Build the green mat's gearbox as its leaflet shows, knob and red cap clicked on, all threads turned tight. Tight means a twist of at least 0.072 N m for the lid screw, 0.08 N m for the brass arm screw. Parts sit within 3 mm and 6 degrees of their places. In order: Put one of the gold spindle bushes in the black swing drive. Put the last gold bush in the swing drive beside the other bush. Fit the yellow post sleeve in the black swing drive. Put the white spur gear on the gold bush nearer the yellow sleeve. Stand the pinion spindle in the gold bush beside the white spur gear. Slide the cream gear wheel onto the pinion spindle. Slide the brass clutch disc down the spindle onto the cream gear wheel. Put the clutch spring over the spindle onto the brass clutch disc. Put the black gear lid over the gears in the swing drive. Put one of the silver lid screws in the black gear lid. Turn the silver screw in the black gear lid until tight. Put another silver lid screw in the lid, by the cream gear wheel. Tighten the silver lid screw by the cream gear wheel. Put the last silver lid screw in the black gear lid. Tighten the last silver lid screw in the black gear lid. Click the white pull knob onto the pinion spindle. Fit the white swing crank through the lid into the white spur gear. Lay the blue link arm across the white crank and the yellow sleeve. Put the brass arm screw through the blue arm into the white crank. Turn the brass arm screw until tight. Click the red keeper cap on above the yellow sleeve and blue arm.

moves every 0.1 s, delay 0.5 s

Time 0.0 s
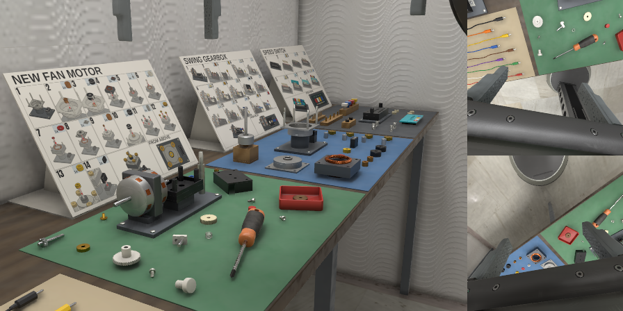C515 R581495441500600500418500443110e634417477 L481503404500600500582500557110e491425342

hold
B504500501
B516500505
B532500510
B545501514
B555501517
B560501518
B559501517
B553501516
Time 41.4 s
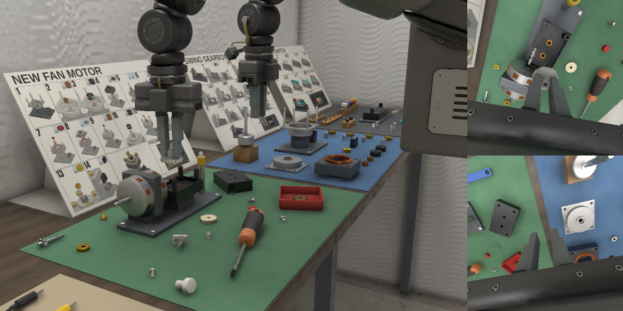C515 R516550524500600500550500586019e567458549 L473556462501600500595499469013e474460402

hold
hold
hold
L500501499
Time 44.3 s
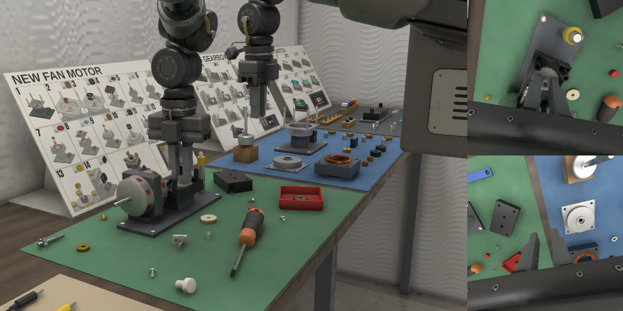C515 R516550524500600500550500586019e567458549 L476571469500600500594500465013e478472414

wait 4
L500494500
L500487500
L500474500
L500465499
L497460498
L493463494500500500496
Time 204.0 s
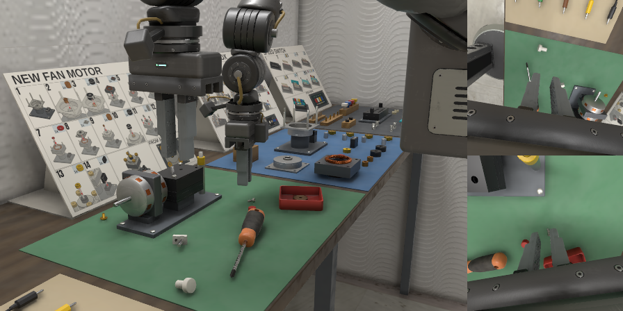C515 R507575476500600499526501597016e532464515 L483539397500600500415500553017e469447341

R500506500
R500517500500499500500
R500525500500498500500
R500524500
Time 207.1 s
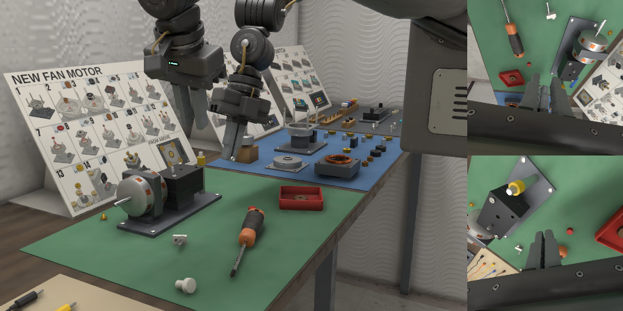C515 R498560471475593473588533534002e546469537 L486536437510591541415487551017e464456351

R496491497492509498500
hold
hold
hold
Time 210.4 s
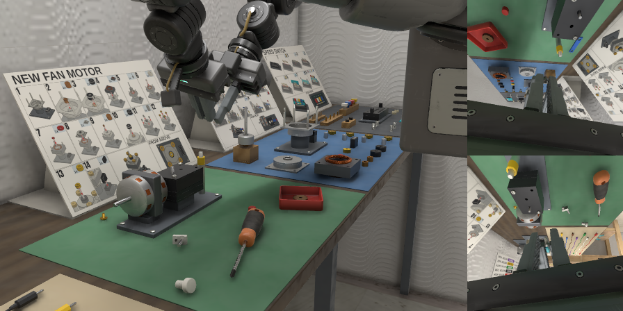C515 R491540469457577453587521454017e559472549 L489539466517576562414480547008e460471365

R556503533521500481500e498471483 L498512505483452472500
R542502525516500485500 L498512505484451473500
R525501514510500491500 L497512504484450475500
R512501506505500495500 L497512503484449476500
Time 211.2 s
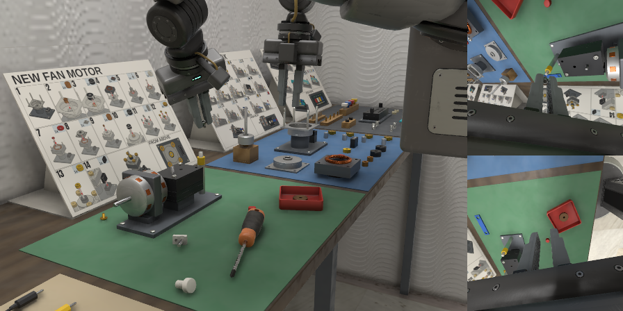C515 R531539493496600496591502460017e566447543 L487542466513586549415535461008e461470374

L498511504486445484500
L497511504487445485500
L497511504487445487500e509502525
L498512503488444488500e510498524
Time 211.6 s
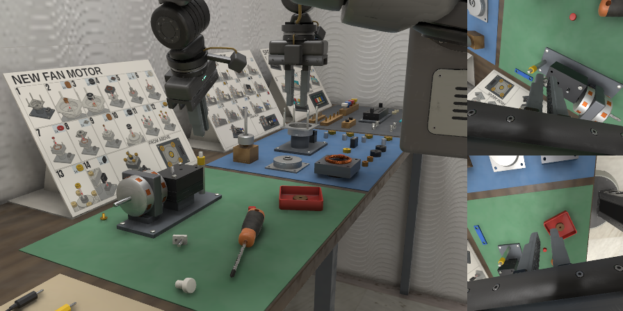C515 R534539494500600500591500460017e565446542 L486547467510592539471540413008e462472382

R500500500 L498510504488443490500e513490526
L498511503489443492500e514491526
L497510503489443494500e515492526
L497510503490443495500e515494525
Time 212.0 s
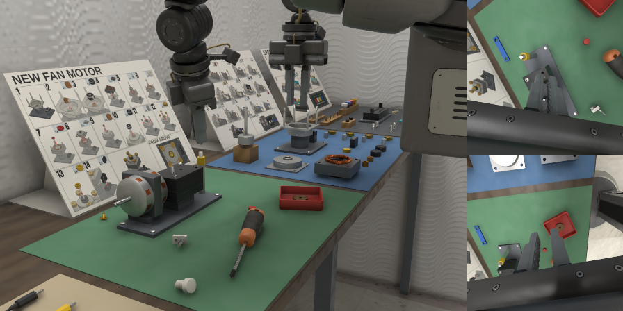C515 R534539494500600500591500460017e565446542 L485551469507596528542523412008e465475392

L497510504490444497500e515498525
L498510503491446498500e516498525
L498509503492453500500e515501523
L498506502495466501500e510502515
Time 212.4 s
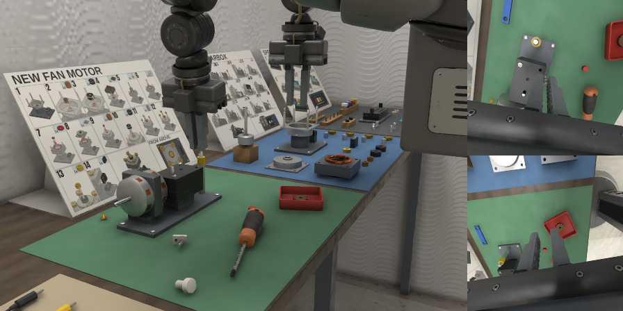C515 R534539494500600500591500460017e565446542 L484555470504599517593502462008e469473401

L499503501497479501500
hold
hold
hold
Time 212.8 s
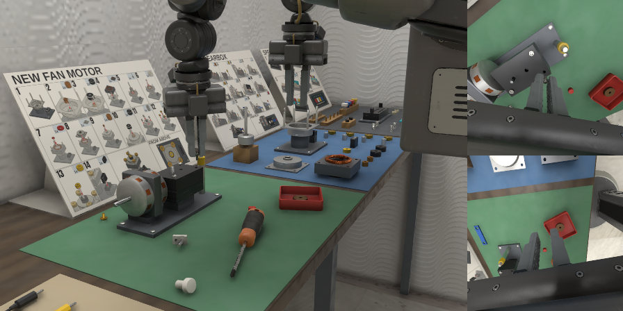C515 R534539494500600500591500460017e565446542 L483559472501600505594497534008e475472410

L500500500500500499500
hold
hold
hold
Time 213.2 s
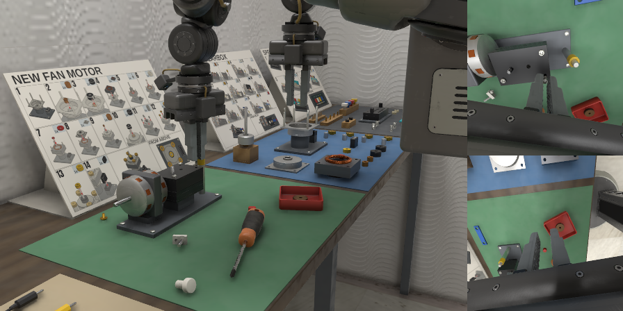C515 R534539494500600500591500460017e565446542 L483561472499600500578501563008e478472415

L500502500
L500504500
L500505500
L500504500
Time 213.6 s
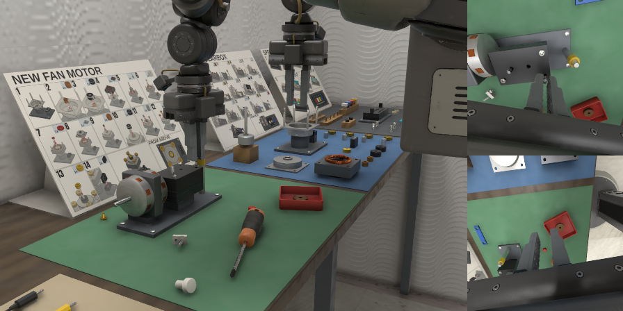C515 R534539494500600500591500460017e565446542 L483561472500600500578500563008e478473414

L500503500
hold
L500501500
L500501500
L500502500
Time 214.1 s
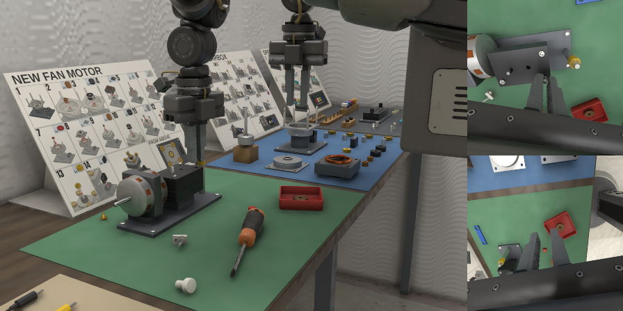C515 R534539494500600500591500460017e565446542 L483562472500600500577500563008e478474415

L500502500
hold
L501502500
L501503500
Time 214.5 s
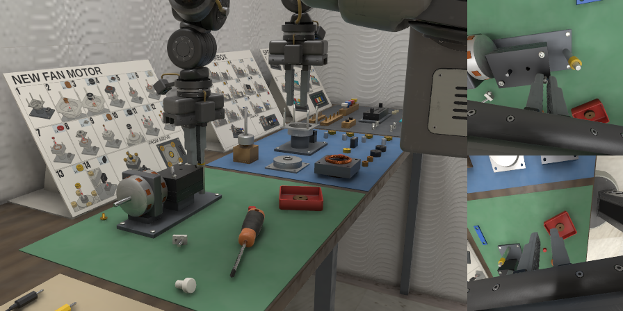C515 R534539494500600500591500460017e565446542 L483563472500600500578500563008e478474415

L500503499
L500502500
hold
hold
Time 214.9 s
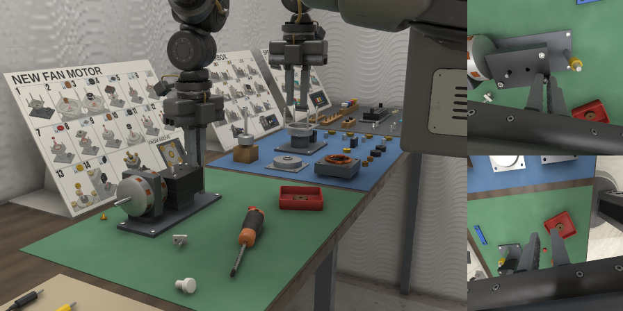C515 R534539494500600500591500460017e565446542 L483564472500600500578500563008e478475415

L500501500500522500500
L500501500500544500500
L500501500500560500500e505485502
L500501500500561500500
L500501500500562500500
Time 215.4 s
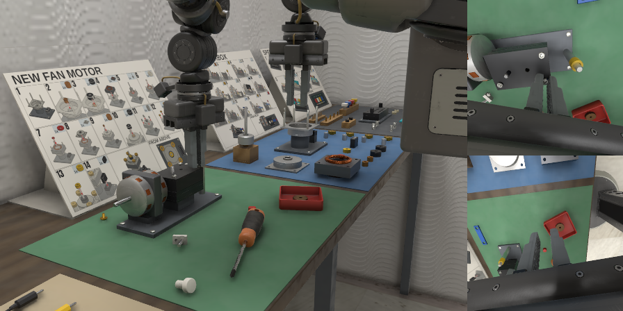C515 R534539494500600500591500460017e565446542 L483564472500600500577500563008e478475415

L500501500500561500500e507485504
L499501500500561500500
L499502500500561500500
L499502500500562500500
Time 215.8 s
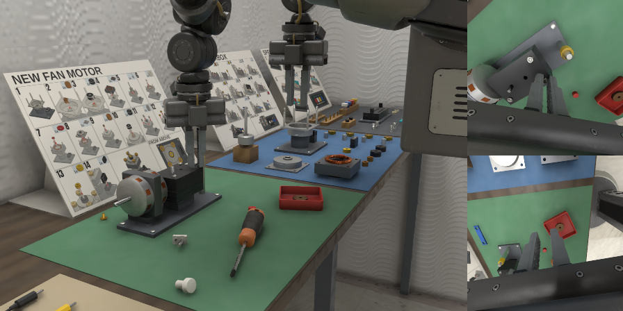C515 R534539494500600500591500460017e565446542 L483564472500600500599500513008e479472415

L500502500500562500500e504494502
L500502500500562500500e502498501
L500502500500561500500e500501500
L500502500500561500500e500501500
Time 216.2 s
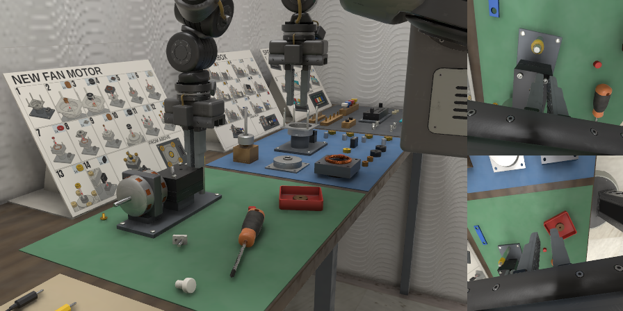C515 R534539494500600500591500460017e565446542 L482564472500600500579500438008e481467417

L500502500500561500500e499502500
L500502500500561500500e499502500
L500502500500562500500e499501499
L500502500500561500500e500501500
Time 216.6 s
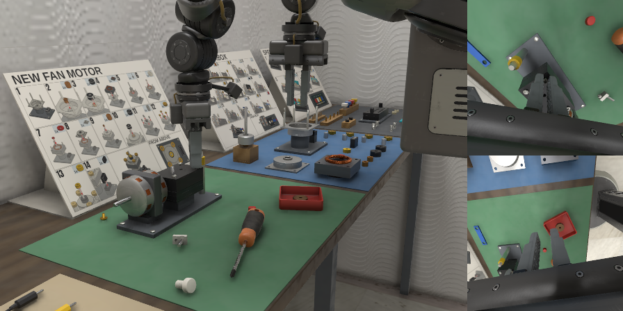C515 R534539494500600500591500460017e565446542 L482565472500600500510500401008e483464418

L500502500500561500500e500501500
L500502500500561500500e499501499
L500502500500562500500e499502500
L500502500500562500500e499502500
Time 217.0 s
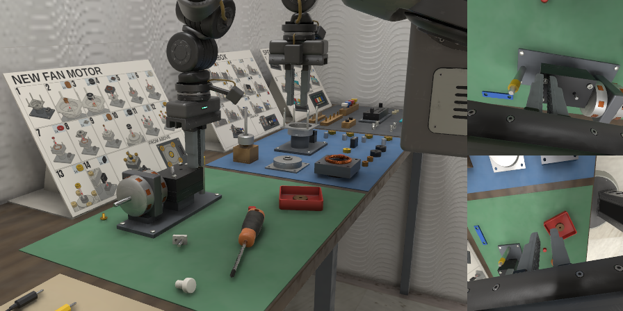C515 R534539494500600500591500460017e565446542 L482565472500600500436500424008e483464418

L500502500500561500500e500502501
L500502500500561500500e500502501
L500502500500562500500e499502500
L500502500500562500500e499502500
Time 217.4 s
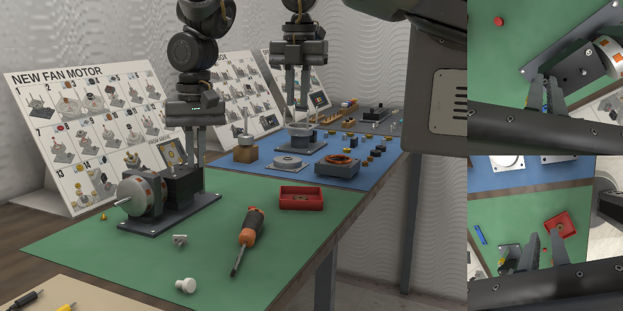C515 R534539494500600500591500460017e565446542 L483565473499600500400499493008e483463418

L500502500500561500500e499502500
L500502500500561500500
L500502500500557500500
L500502500499539500500
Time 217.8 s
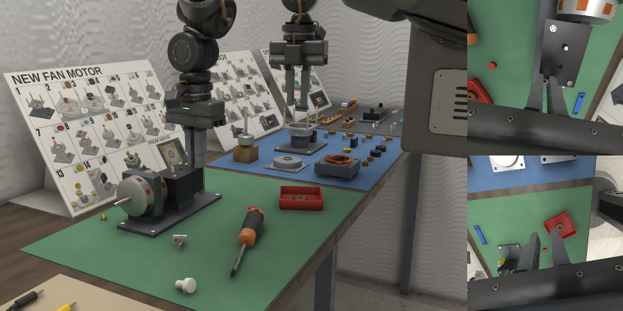C515 R534539494500600500591500460017e565446542 L483565472499600500425499567008e483463418

L500502500499518500500
hold
hold
hold
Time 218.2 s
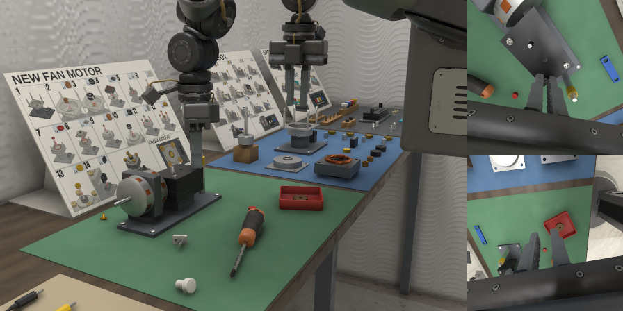C515 R534539494500600500591500460017e565446542 L483565472500600501496499600008e483463418

L500500500500500500500
hold
hold
hold
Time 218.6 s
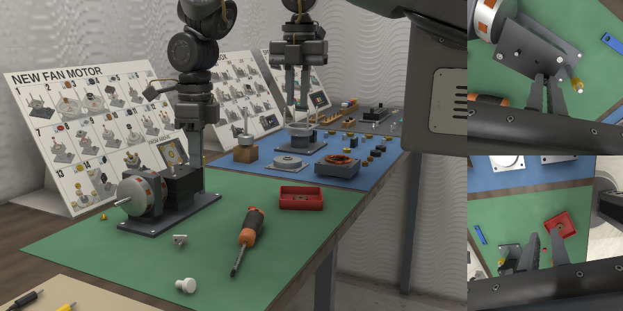C515 R534539494500600500591500460017e565446542 L483565472500600500521500598008e485461419

L500500500500499500510
L500500500500500500507
hold
L500500500500500500500
L500500500500491500500
L500500500501471500500
L500501500501452500500
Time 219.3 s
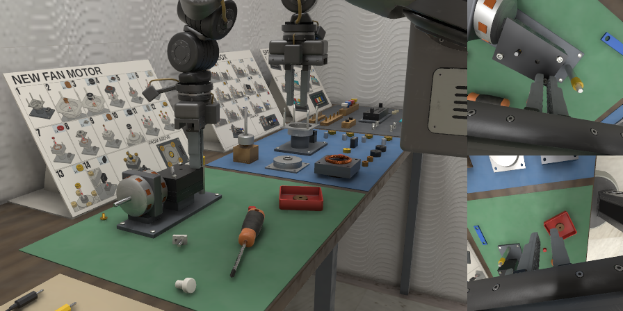C515 R534539494500600500591500460017e565446542 L483565472500600500521500598008e485461419

L500501500500443500500
L500500500500441500500
L500499500500440500500
L500499500500440500500
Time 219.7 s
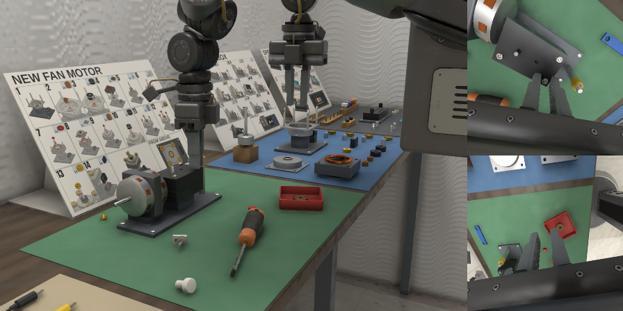C515 R534539494500600500591500460017e565446542 L483565472500600500519500598015e485461419

L500500500500440500500
L500500499500440500500
L500500500500440500500
L500500500500441500500e497507498
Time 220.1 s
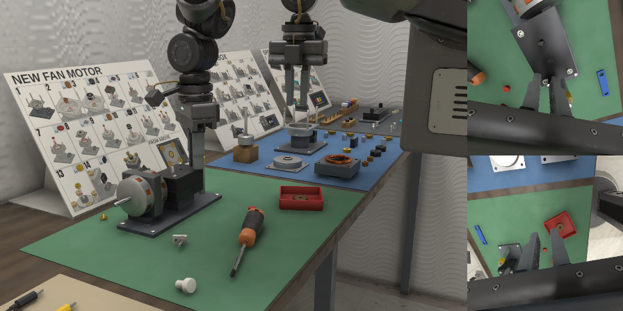C515 R534539494500600500591500460017e565446542 L483565472500600500454500589015e482466417

L500499500500440500500
L500499500500440500500e500500500
L501500500500440500500e500501500
L500499500500440500500e502496502
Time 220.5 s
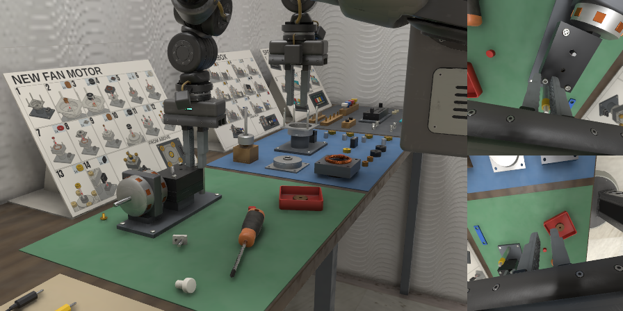C515 R534539494500600500591500460017e565446542 L483565472500600500404500530015e479472416

L500499500500440500500
L500499500500440500500e501498501
L500500499500440500500e500500500
L500500499500440500500e501496500
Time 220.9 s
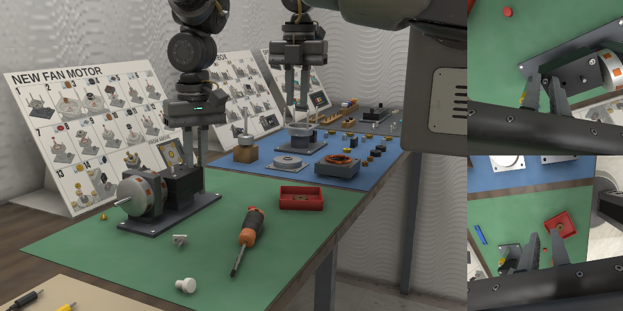C515 R534539494500600500591500460017e565446542 L483565472500600500411500454015e478475415

L500500500500440500500e501499501
L500500500500441500500e501499501
L500499500500440500500e500500500
L500499500500440500500e500500500
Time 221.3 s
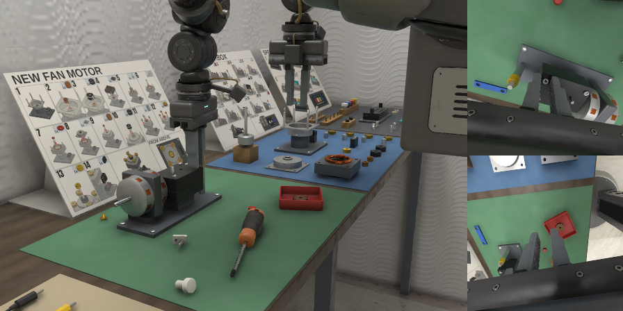C515 R534539494500600500591500460017e565446542 L483564473500600500469500405015e478474415

L500499500500440500500e501499501
L500500500500441500500e500503501
L500500500500440500500e500500500
L500500500500440499500e499501499
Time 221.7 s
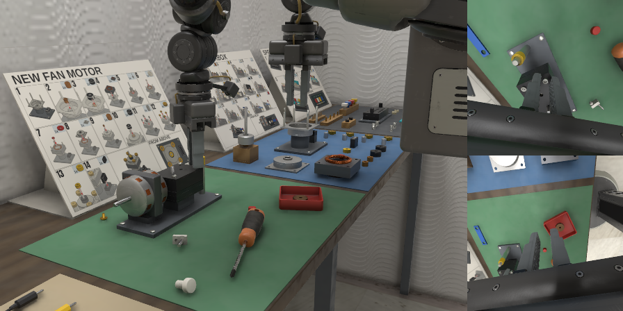C515 R534539494500600500591500460017e565446542 L483564472500600500545500411015e478473415

L500500499500440500500e500497499
L500500499500448500500
L500500500500468500500
hold
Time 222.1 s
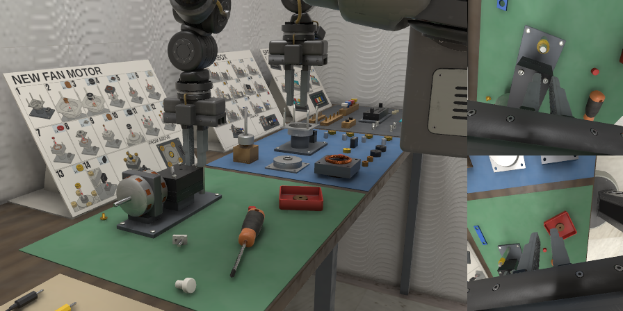C515 R534539494500600500591500460017e565446542 L482564472499600500595501468015e478473415

L500500500
L500500499500500500485
hold
hold
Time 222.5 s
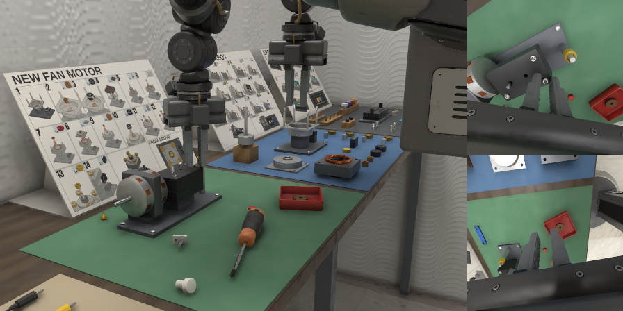C515 R534539494500600500591500460017e565446542 L482564472499600500591501542015e478474415

hold
hold
hold
L500500500500508500500
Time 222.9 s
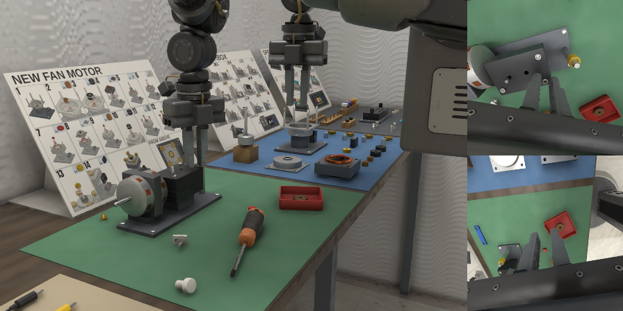C515 R534539494500600500591500460017e565446542 L482564472500600500585500552015e478475415

L500500500500528500500
L500500500500547500500e505487503
L500500500500558500500
L500500500500560500500
L500500500500560500500e507484503
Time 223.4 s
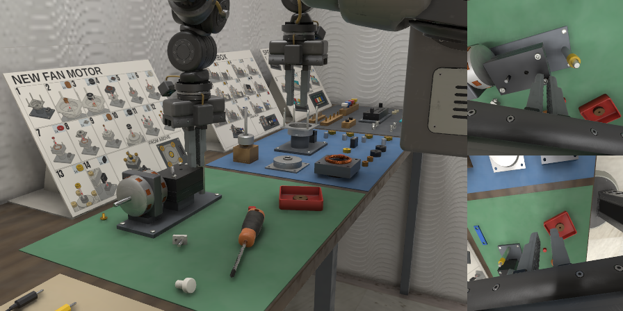C515 R534539494500600500591500460017e565446542 L483564472500600500586500552007e478475415

L500500500500559500500
L500500500500560500500
L500500500500560500500
L500500500500560500500e505492503
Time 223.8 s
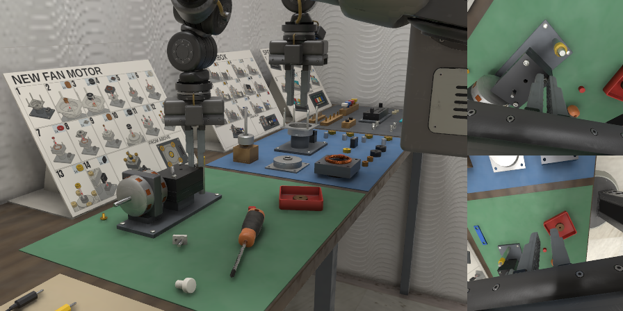C515 R534539494500600500591500460017e565446542 L483564472500600500600500495007e479471416

L500500500500559500500e502496501
L500500500500559500500e500500500
L500500500500559500500e500499499
L500500500500560500500e500499499
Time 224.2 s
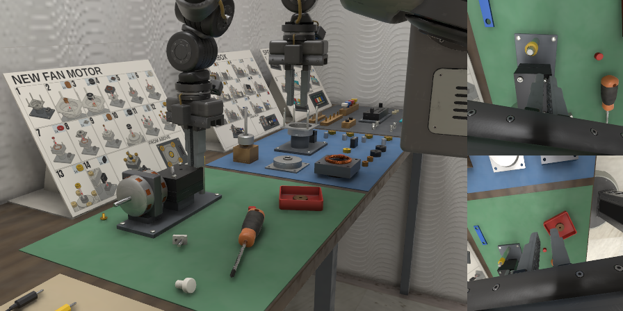C515 R534539494500600500592500460017e565446542 L483564472500600500568500426007e482466417

L500500500500560500500e501498500
L500500500500561500500e499500499
L500500500501560500500
L500500500500560500500e499499498
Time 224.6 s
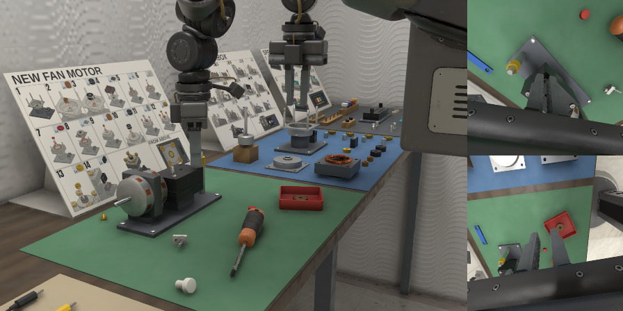C515 R534539494500600500591500460017e565446542 L483564472500600500497500400007e483463418

L500500500500560500500e499502499
L500500500500559500500
L500500500500560500500e500500500
L500500500500560500500e500500500
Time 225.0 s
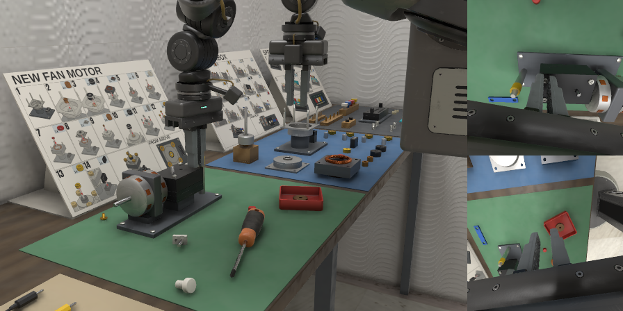C515 R534539494500600500591500460017e565446542 L483564472500600500427500431007e483463418

L500500500500560500500e498502499
L500500500500559500500e499501499
L500500500500559500500e499501499
L500500500500559500500e501498500
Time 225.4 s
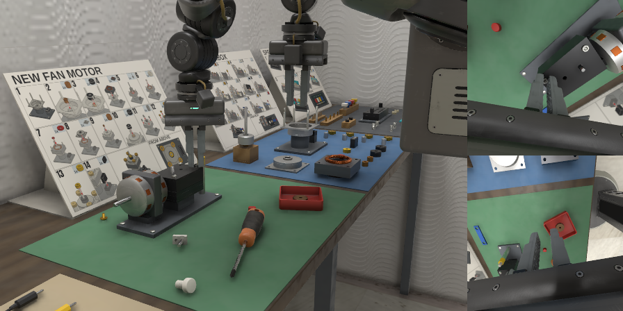C515 R534539494500600500591500460017e565446542 L483564472500600500400500502007e483463418

L500500500500560500500
L500500500500560500500
L500500500500552500500
L500500500500531500500
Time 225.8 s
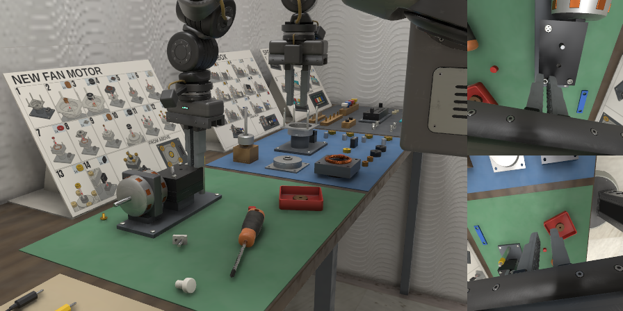C515 R534539494500600500591500460017e565446542 L483564472499600500430500572007e483463418

L500500500500513500500
hold
hold
L500500500500500500510
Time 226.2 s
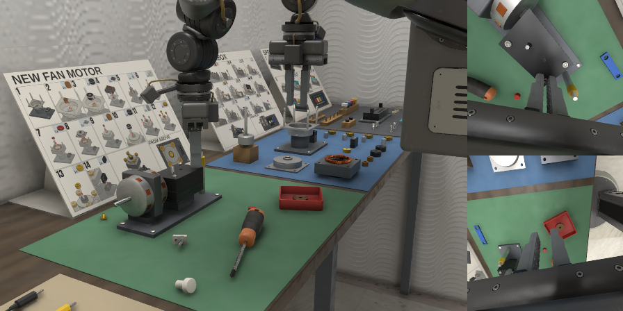C515 R534539494500600500591500460017e565446542 L483564472500600500500500600007e485461418

L500500500500500500507
hold
hold
L500500500500498500500
L500499500500481500500
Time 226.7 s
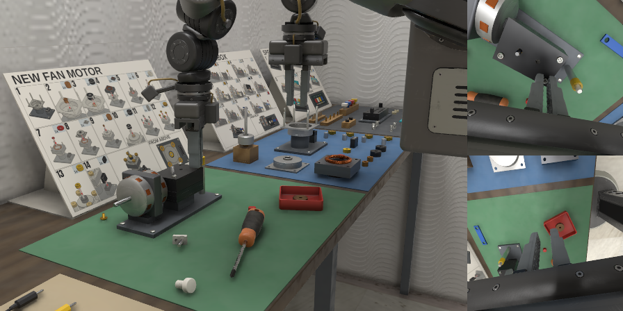C515 R534539494500600500591500460017e565446542 L483564472500600500519500598007e486459419

L500499500500459500500
L500499500500442500500
L500500499500437500500
L500500499500436500500
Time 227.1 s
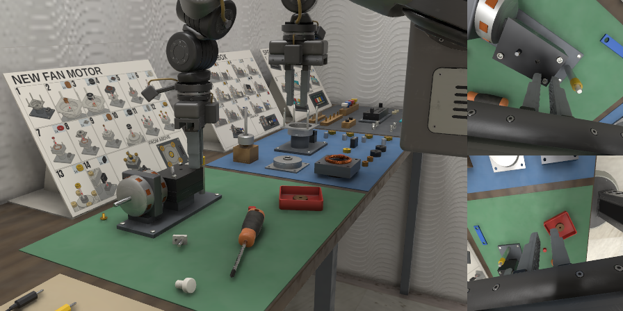C515 R534539494500600500591500460017e565446542 L483564472500600500519500598014e486459419

L500500500500436500500
L500500500500436500500
L500500500500436500500
L500500500500436500500
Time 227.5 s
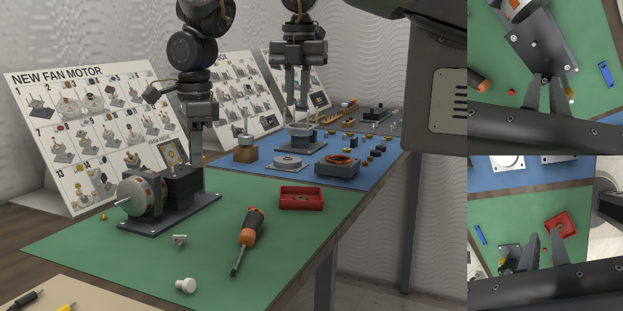C515 R534539494500600500591500460017e565446542 L483564472500600500466500594014e484462418

L500500500500436500500
L501500500500436500500e498509500
L500500500500436500500e499504500
L500500500500436500500e501499501
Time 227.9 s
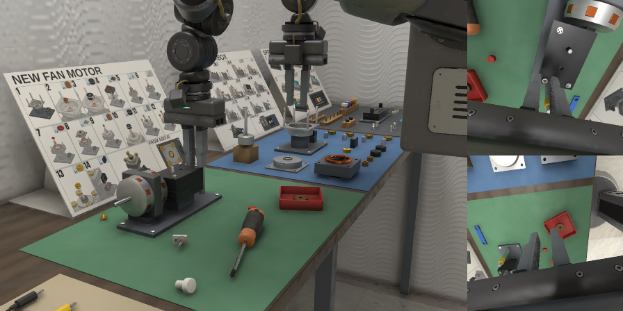C515 R534539494500600500591500460017e565446542 L483564472500600500408500539014e480468416

L500500500500436500500e500500500
L500500500500436500500e501499501
L500499500500436500500e501498501
L500500499500436500500e500500500
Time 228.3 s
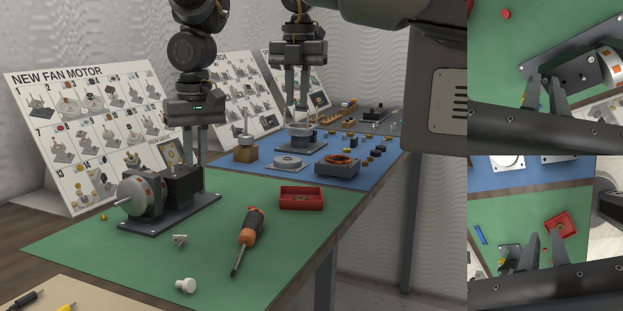C515 R534539494500600500591500460017e565446542 L482564472500600500409500458014e478474415

L500500499500436500500e500500500
L500500500500436500500e500501500
L500500500500436500500e500500500
L501500500500436500500e501499501
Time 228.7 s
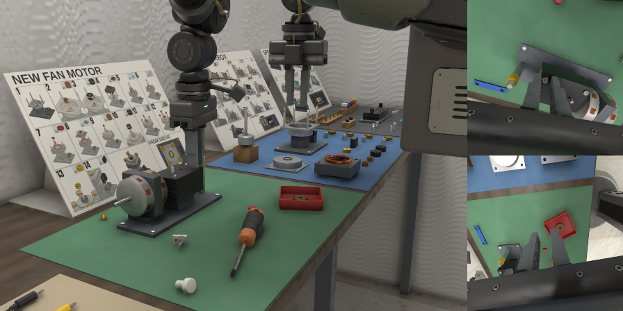C515 R534539494500600500591500460017e565446542 L482564473500600500471500404014e478474415

L501500500500437500500e500500500
L500500500500436500500e501499501
L500500500500436500500
L500500500500435500500e500501500
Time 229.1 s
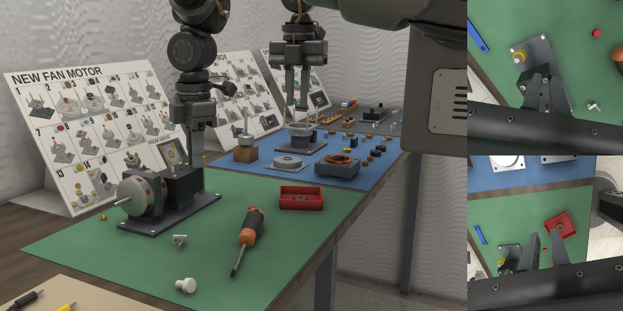C515 R534539494500600500591500460017e565446542 L482564472499600500551501414014e478473415

L500500500500437499500
L500500500500455500500
L500500499500477500500
L500500499
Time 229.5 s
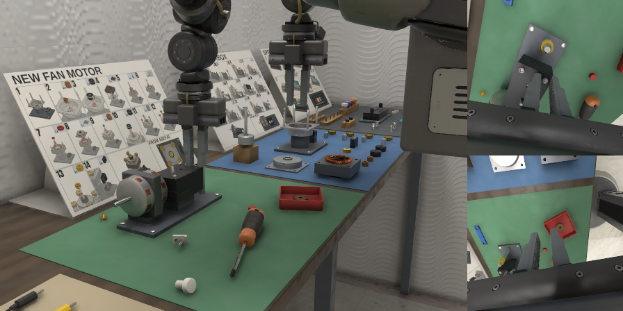C515 R534539494500600500591500460017e565446542 L482564472499600500598501480014e478473415

L500500499500500500486
hold
hold
hold
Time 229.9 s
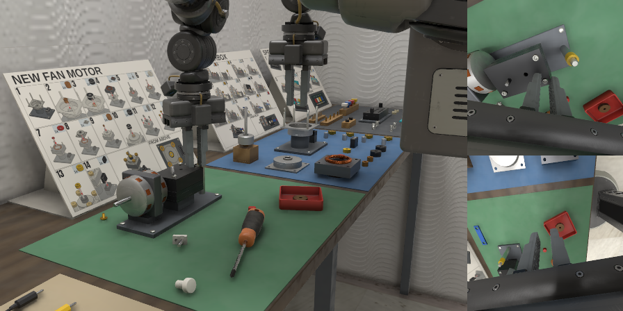C515 R534539494500600500591500460017e565446542 L482564473500600500588500548014e478476415

L500500500500501500500
L500500500500517500500e502492501
L500500500500538500500
L500500500500554500500
